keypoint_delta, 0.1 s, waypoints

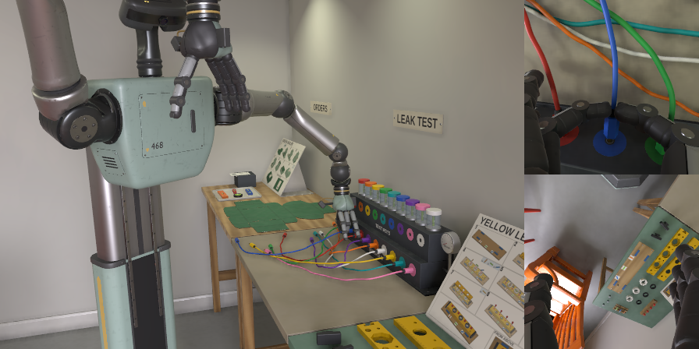R -99 45 876, 0 100 0, 67 0 75, 126, tips 0 -75 145, 23 74 147, 0 74 147, -23 74 147. L 288 584 1731, 3 98 -17, -19 17 97, 2, tips 0 12 129, 23 -77 146, 0 -7 131, -23 -87 141. Base. Camera 628, -1 20 98, 100 4 0

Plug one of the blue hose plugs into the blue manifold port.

R501500500 L510497499504499494502501503t500490494i500500500m500516489r500500499 B500500500
